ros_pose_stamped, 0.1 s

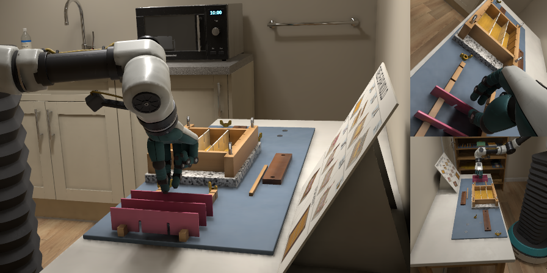R 425 -464 71, 0 0 -100, 50 86 0, 13, tips 15 34 124, 24 61 125, 6 62 125, -10 40 66, -21 39 59. Base. Camera 273 -1380 387, 23 94 -24, 97 -25 -4
pose: {position: {x: 0.4254, y: -0.4644, z: 0.0711}, orientation: {x: 0.261, y: 0.965, z: 0.001, w: 0.001}}
gripper: {position: 0.0132}
thumb: {thumb_x: 0.0153, thumb_y: 0.0336, thumb_z: 0.1239}
index: {index_x: 0.0236, index_y: 0.0614, index_z: 0.1253}
middle: {middle_x: 0.0063, middle_y: 0.0623, middle_z: 0.1249}
ring: {ring_x: -0.0099, ring_y: 0.0402, ring_z: 0.0658}
little: {little_x: -0.0214, little_y: 0.0393, little_z: 0.0593}
base: {forward: 0.0000, left: 0.0000, turn_left: 0.000}

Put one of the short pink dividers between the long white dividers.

pose: {position: {x: 0.4261, y: -0.4641, z: 0.0511}, orientation: {x: 0.261, y: 0.965, z: 0.000, w: 0.001}}
gripper: {position: 0.0065}
thumb: {thumb_x: 0.0153, thumb_y: 0.0396, thumb_z: 0.1219}
index: {index_x: 0.0236, index_y: 0.0584, index_z: 0.1243}
middle: {middle_x: 0.0063, middle_y: 0.0593, middle_z: 0.1239}
ring: {ring_x: -0.0099, ring_y: 0.0402, ring_z: 0.0638}
little: {little_x: -0.0209, little_y: 0.0393, little_z: 0.0589}
